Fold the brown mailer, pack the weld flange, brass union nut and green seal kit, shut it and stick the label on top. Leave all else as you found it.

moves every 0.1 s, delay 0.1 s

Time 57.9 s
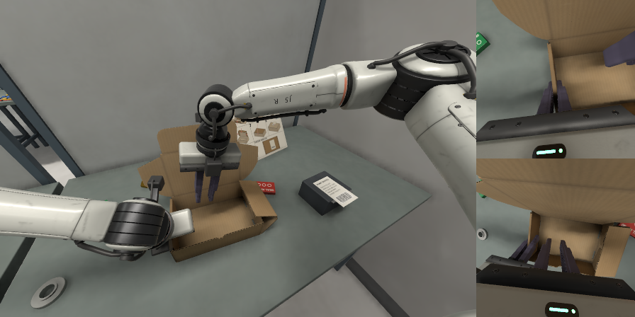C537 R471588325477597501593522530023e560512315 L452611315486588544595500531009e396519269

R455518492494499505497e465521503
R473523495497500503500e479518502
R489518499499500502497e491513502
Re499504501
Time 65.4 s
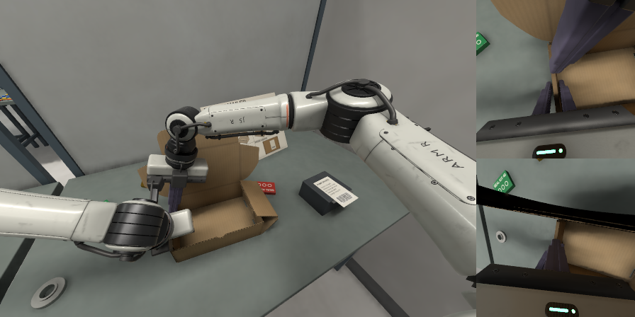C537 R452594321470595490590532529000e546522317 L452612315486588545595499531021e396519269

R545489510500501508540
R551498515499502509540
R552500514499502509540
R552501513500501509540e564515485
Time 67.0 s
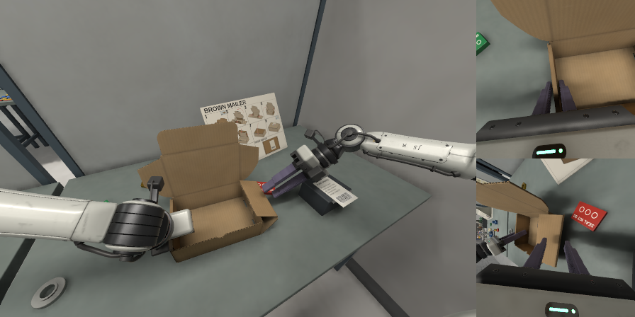C537 R523597339429570495567571522046e620540286 L452612315486588545595499531021e395519269

hold
hold
hold
R499500499
hold
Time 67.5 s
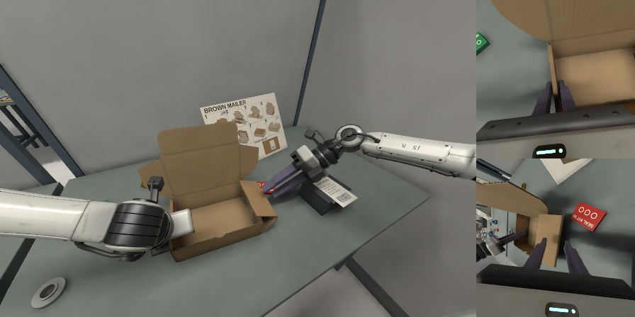C537 R523597339429570495568570522046e620540287 L452612315486588545595500531021e395519269

hold
hold
R496507498 L500500500500500500497
R492512497 L500500500500500500496
R489512496
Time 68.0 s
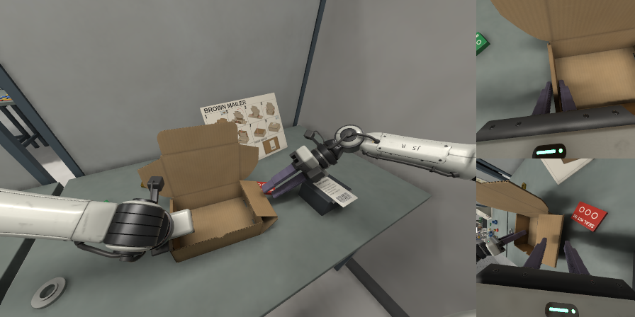C537 R522598339429570495568570522046e620540287 L452612315486588545595500531021e395519269

R487507495
R485502494 L500500500500500500497
R484498494
R482495494501501500500e496495507 L500500500500500500497
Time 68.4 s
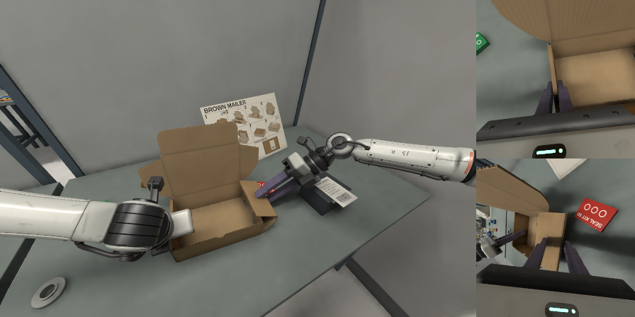C537 R516601337429570495568570522046e618541289 L452612315486588545595500531014e395519269

R481495493503501498500e495493506
R481496493506503494500e494491507 L500500500500500500497
R483500493509505490500e492489509
R488507494514506485500e487485513
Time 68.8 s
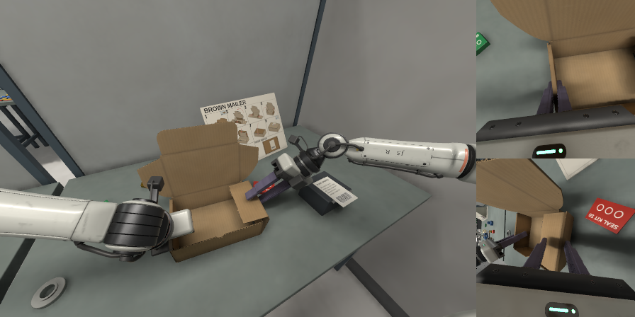C537 R509600334432573500571566523047e616538292 L452612315486588545595500531010e395519269

R494513495517506480500e480482519
R497518496519505476500
R498520498520504474500
R499521500518503474500
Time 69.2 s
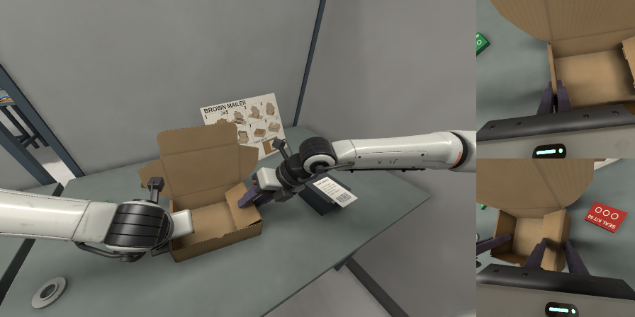C537 R505604332456586524588536530047e607531301 L452612315486588545595500531009e395520269

R500519500515502477500
R501512500509501486500
R501505500
hold
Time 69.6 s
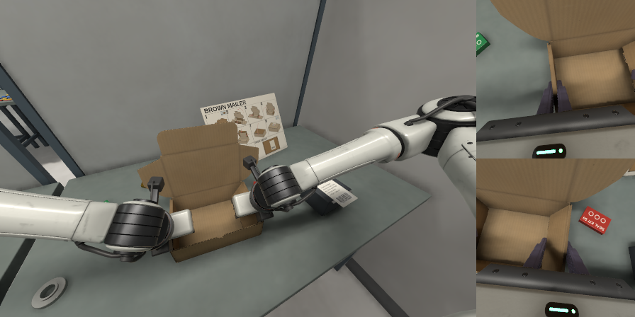C537 R505611332485588545595501531047e586528313 L452612315486588545595500531009e396520269

hold
hold
hold
L500499500
L500499499
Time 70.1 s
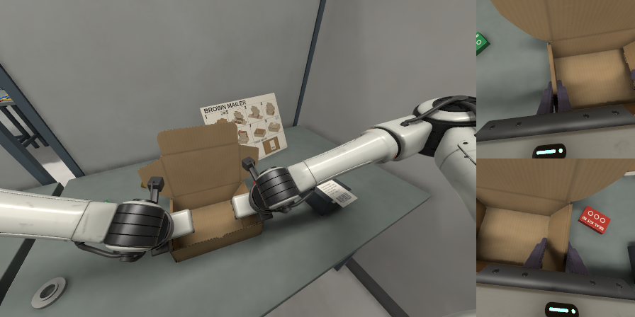C537 R505611332485588545595500531046e585528313 L452612315486588545595500531009e395520269

hold
hold
L501499500
hold
R501501500501500500490 L501500500500500500521
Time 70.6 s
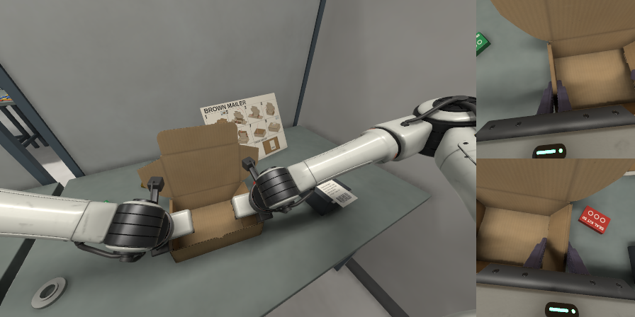C537 R505611332485588544595500531047e585528313 L452612315485588545595500531009e396519269

R503502501501500500490 L500500500
R504502501500500500490
R504502502
R505502502500500499460
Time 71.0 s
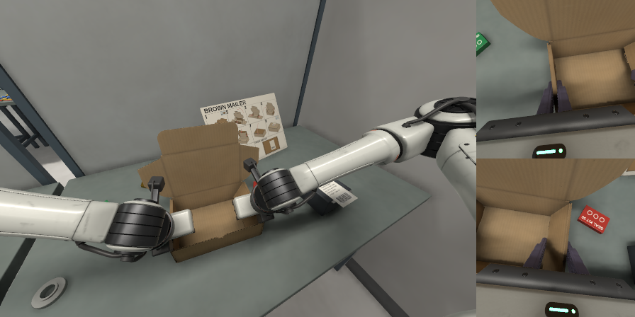C537 R506612332485588545595500531045e586529313 L452612315486588545595500531011e396519269

R504501502500500499490
R503500501500500500492 L500500500
R503499501
R503499501
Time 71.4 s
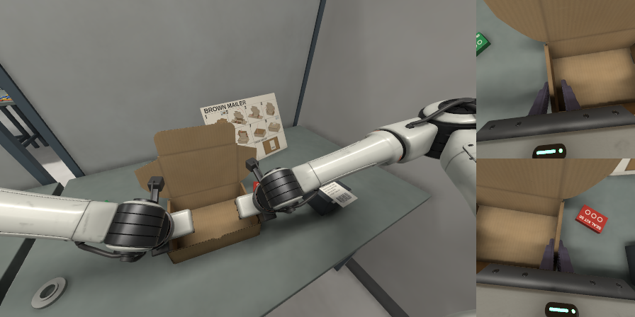C537 R508612333485588545595500531009e588529312 L452612315486588545595500531030e396519269

R503498501
R502498501
R501499501
hold
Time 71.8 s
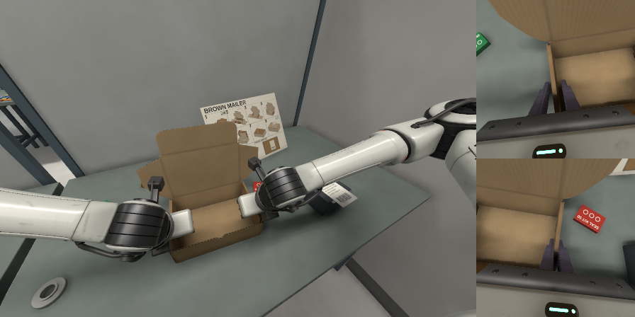C537 R509612333486588545595500531009e589529312 L452612315486588545595500531030e396519269

hold
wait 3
L500494499499500500500
L501486498498500499500
L501478497498500499500
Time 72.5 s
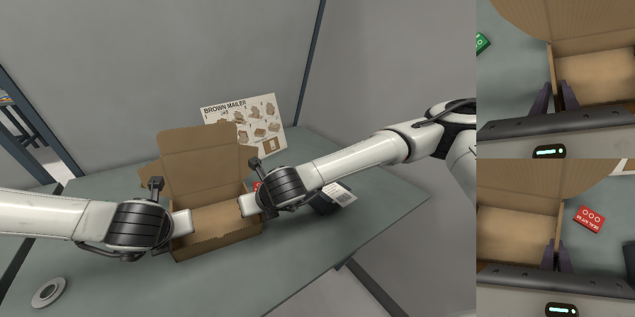C537 R509612333486588545595500531009e589529312 L452611314486589544595500531030e396519269

L501473495497499499500
L501467495493499498500
L505465498489500496497
L524471511488501491496
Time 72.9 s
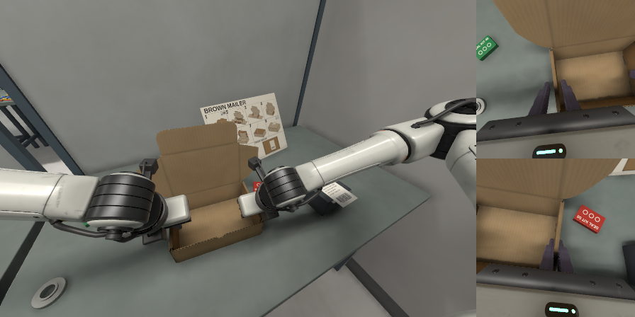C537 R509612333486588545595500531009e589529312 L452599313487591539595500532030e394512265

L544481525489501486500
L555488531491502484500
L557491532492502485497e530513525
L557496531494502487500e537514526
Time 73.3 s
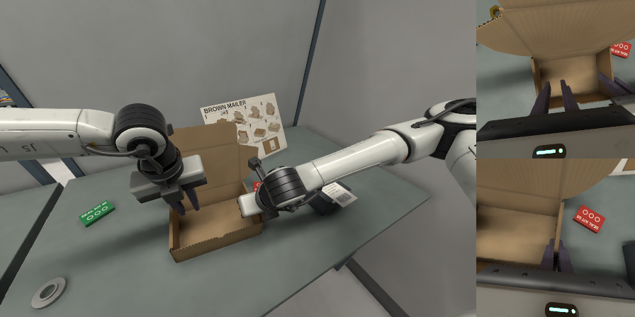C537 R509612333486588545595500531009e589529311 L469589321504597522594489531026e400513270

Re500497499 L558502531495502488497e540518525
L558506530496501489500
L554510529497501490497
L541518521498501493500
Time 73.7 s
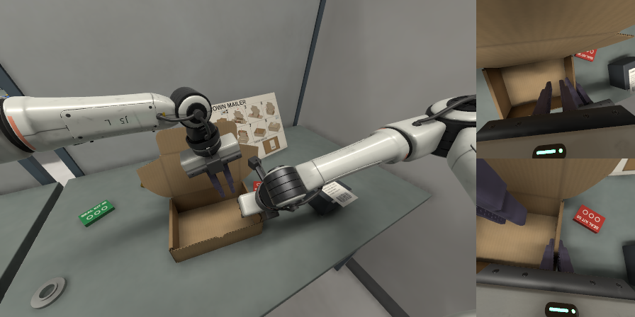C537 R509612333486588545595499531009e589527311 L494589334522597512592475530020e418520281

L524524513500501496497
L510517506501500498500
L502506502501500499497
hold
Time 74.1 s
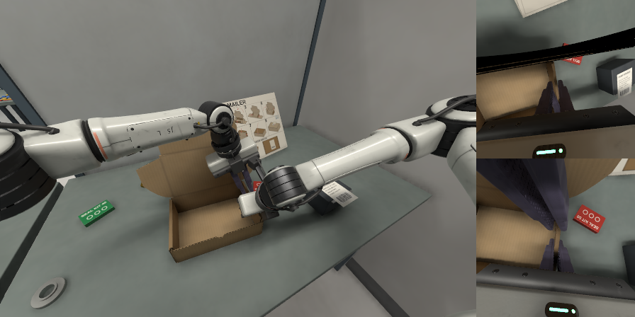C537 R509612333486588545595500531009e589527311 L506596340529595509590470530014e429528285

L500500500501500500497
hold
L500500500500500500497
L499501501500500500494
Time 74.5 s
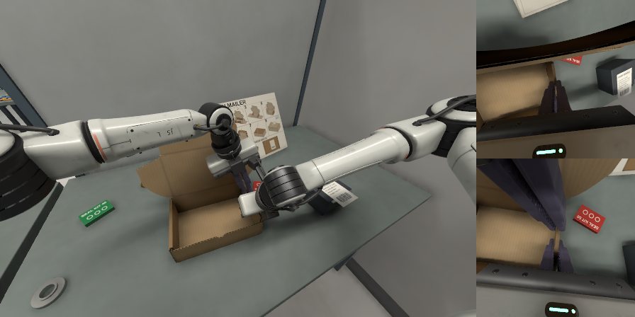C537 R509612333486588545595500531009e589527311 L506596340530595510590469530007e428528285

L500504500
L500508500
L500510500
L499510500
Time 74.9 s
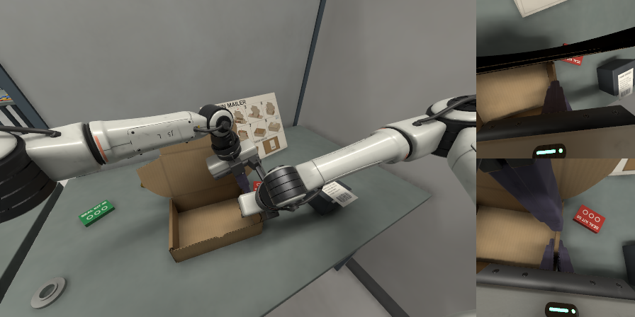C537 R509612333486588545595500531009e589527311 L506598340530595510590469530000e428529285

L499512500
L499515500
L499518500
L499520500
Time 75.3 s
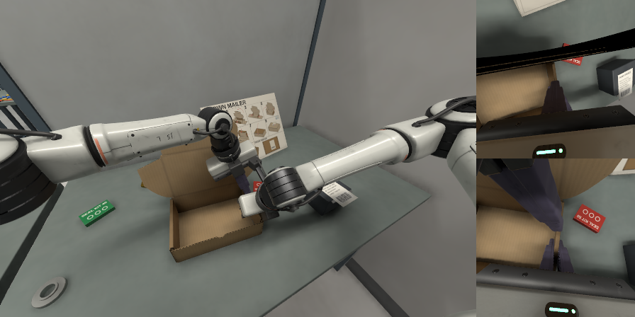C536 R509612334486588545595500531009e589528312 L506598340531595510590467529000e428530286

L499521500
L499520500
hold
hold
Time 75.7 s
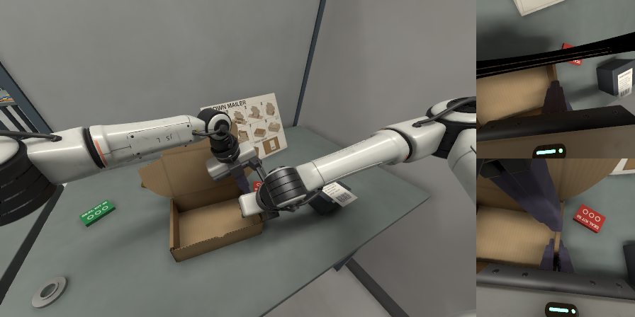C536 R509612334485588545595500531009e590528312 L506599340532594510590467529000e427531286

L499520500
L499522500
hold
hold
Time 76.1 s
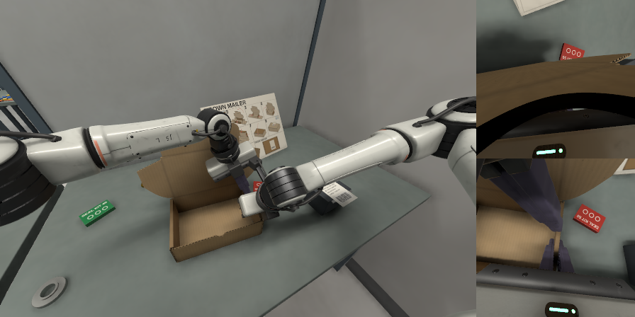C536 R509612334485588545595500531009e590528312 L506599341532594510590467529000e427531286

L499523500
hold
hold
L499522500
L499517500
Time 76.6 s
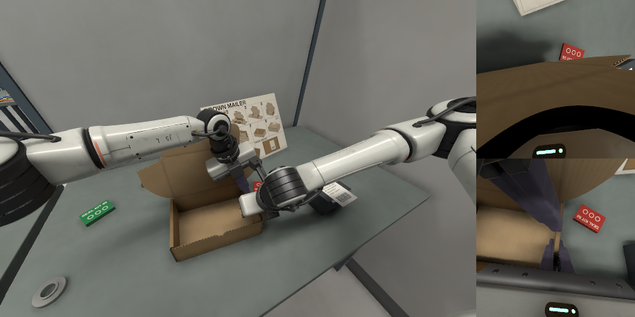C536 R509612334485588545595500531009e590528312 L506599341532594511589466529000e427531286

L499513500
L499511500
hold
L499514500
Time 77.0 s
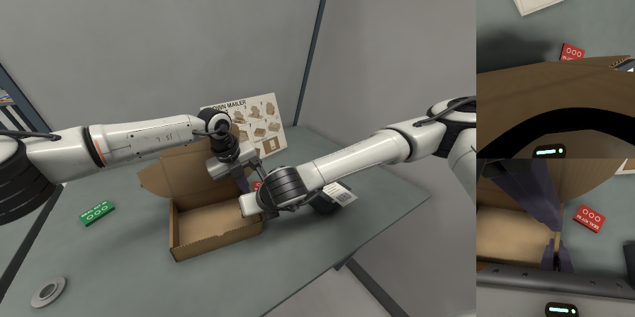C537 R509612334485588545595500531009e590528312 L506598340531595510590467529000e427530285

L499517500
L499518500
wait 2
L499520500
L499521500
L499522500
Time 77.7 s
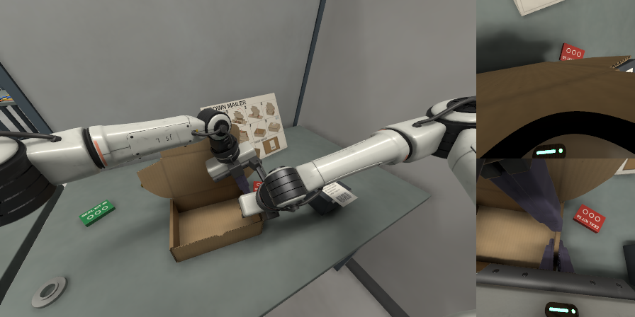C536 R509612334485588545595500531009e590528312 L506599340532594510590467529000e427531286

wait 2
L499523500
hold
L499522500
L499517500
